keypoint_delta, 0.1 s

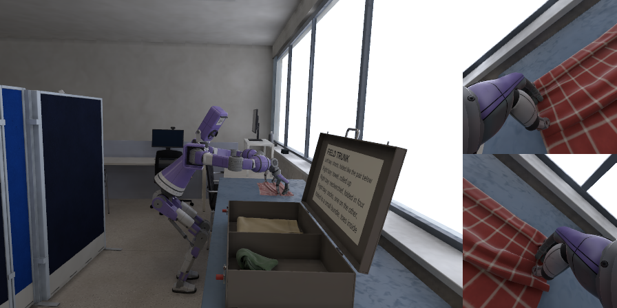R 364 526 2100, -12 99 -2, 99 13 7, 16, tips 15 31 124, 21 62 125, 4 62 125, -12 63 121. L 325 518 2433, -6 100 0, -100 -6 -7, 39, tips 15 -19 124, 21 -73 125, 4 -73 125, -13 -74 122. Base. Camera 543, 0 12 99, 100 -3 0

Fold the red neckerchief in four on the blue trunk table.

Rt500500500i500500500m500501500r500500500 L496507500517502501502498500t500492499i500505499m500502499r500506500 B500500500
